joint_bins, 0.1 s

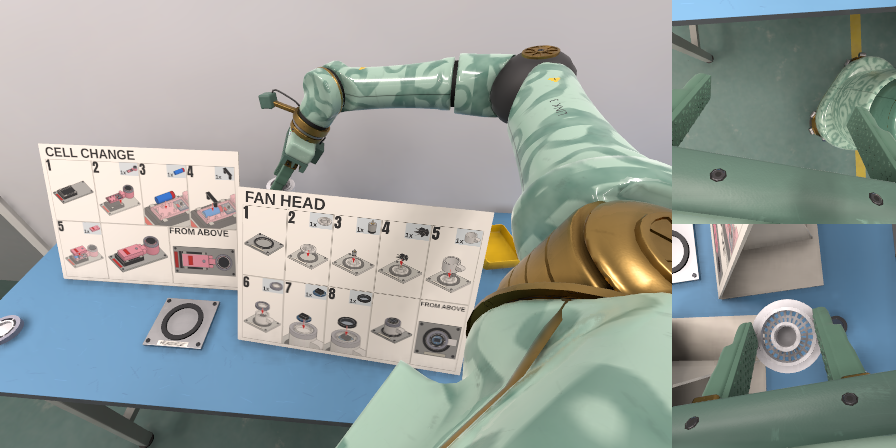R joints 107 68 -109 91 -89 60 -42, 562 -368 211, 38 35 -85, 68 -74 0, 46. L joints 72 61 -63 131 -125 89 -29, 411 172 221, 20 -39 -90, -93 -36 -5, 110. Torso joints 325. Base. Head -48 44. Camera 126 -61 585, 48 -53 -69, -74 -67 0

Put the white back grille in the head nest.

139 124 127 133 121 136 144 83 128 128 128 128 128 128 128 255 128 128 128 128 128 128
